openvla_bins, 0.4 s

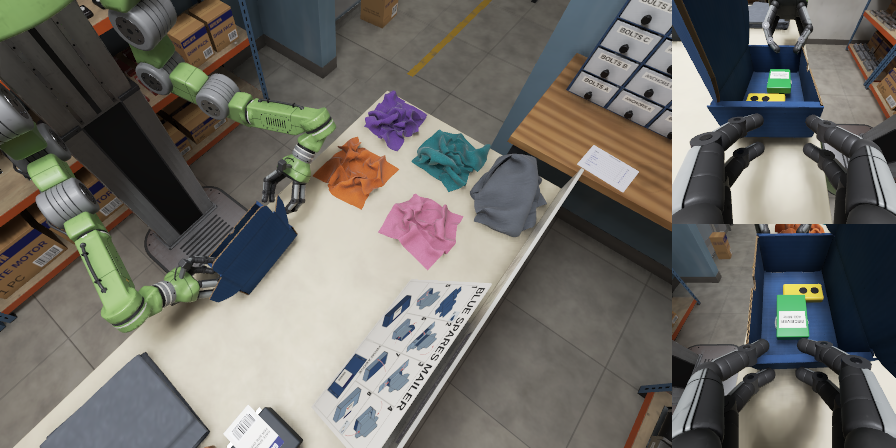R -324 127 1009, 51 -23 83, 77 55 -32, 30, tips 19 -23 145, 18 23 146, -18 21 145, -18 -19 144. L -168 -57 1062, -48 83 28, -77 -55 31, 46, tips 19 31 146, 18 -31 147, -18 -31 147, -18 31 146. Base. Camera 1806, -2 -45 -89

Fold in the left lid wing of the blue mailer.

129 128 128 128 128 128 78 127 127 128 128 129 128 128 129 128 128 127 128 128 140 150 130 133 126 94 128 128 128 128 128 128 128 128 128 128 128 128 128 128 128
